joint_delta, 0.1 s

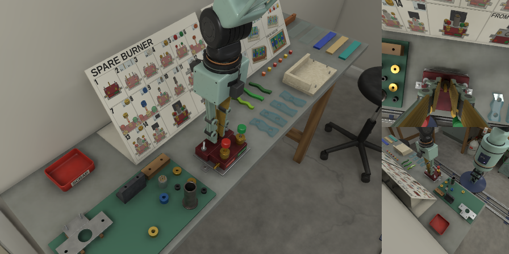R joints 16 42 103 0 34 -17, 773 -219 73, 0 0 -100, 0 -100 0, 23. Torso joints 147. Camera 408 293 753, 46 -51 -73, -74 -67 0

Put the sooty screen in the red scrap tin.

R500493499500508500477
